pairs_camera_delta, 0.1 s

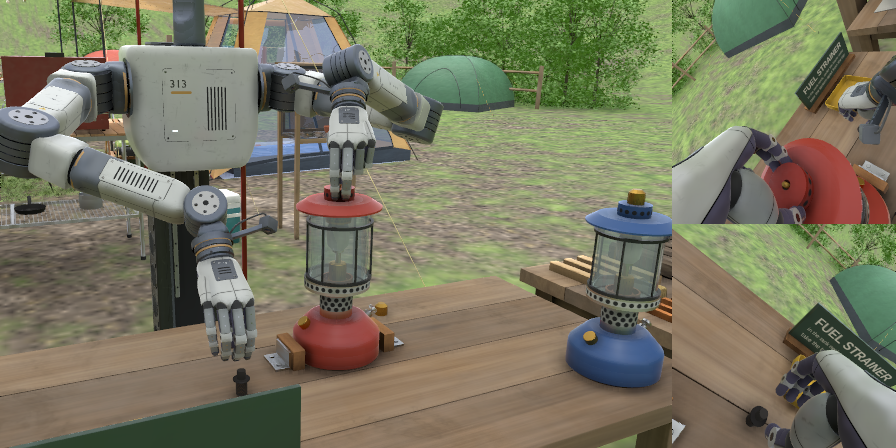R -152 189 996, 1 98 20, 43 17 -89, 33, tips 15 23 124, 21 70 125, 4 71 125, -13 71 121, -28 72 110. L 6 -61 1087, -2 97 26, -4 -26 97, 43, tips 15 -17 124, 23 -75 125, 6 -75 125, -10 -42 56, -22 -42 51. Base. Camera 524, 2 -97 -26

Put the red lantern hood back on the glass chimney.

R: position x=+0 y=+0 z=+0 thumb thumb_x=+0 thumb_y=+0 thumb_z=+0 middle middle_x=+0 middle_y=+0 middle_z=+0 little little_x=+0 little_y=+0 little_z=+0 | L: position x=+0 y=+5 z=+1 rotation rx=-0.1 ry=+0.0 rz=+0.0 grip=-15 thumb thumb_x=+2 thumb_y=-22 thumb_z=-5 index index_x=-1 index_y=+10 index_z=-2 middle middle_x=+0 middle_y=+10 middle_z=-3 ring ring_x=+0 ring_y=+1 ring_z=+1 little little_x=+0 little_y=+0 little_z=+0 | base forward=+0 left=+0 turn_left=+0.0
